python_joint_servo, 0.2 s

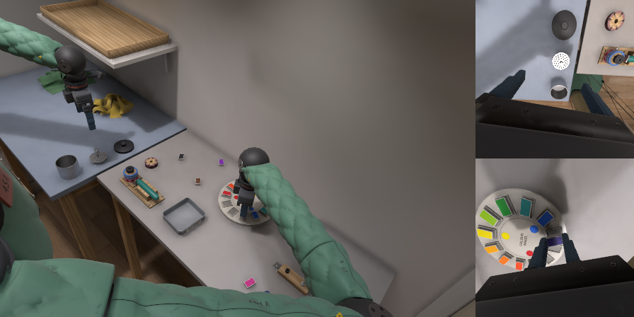R joints 66 34 -90 105 -113 83 -57, 688 -50 57, -1 0 -100, -78 -63 0, 29. L joints 73 101 -96 139 -106 73 -139, 398 502 184, 0 0 -100, 0 -100 0, 110. Torso joints 787. Camera 209 -487 853, 51 54 -67, 78 -61 10
right.servo_j([1.156, 0.590, -1.566, 1.829, -1.964, 1.440, -0.990])
right.gripper.move(0.029)
left.servo_j([1.276, 1.758, -1.677, 2.429, -1.848, 1.272, -2.430])
left.gripper.move(0.110)
torso.move(0.787)

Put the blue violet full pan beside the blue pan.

right.servo_j([1.151, 0.589, -1.573, 1.826, -1.977, 1.433, -0.998])
right.gripper.move(0.000)
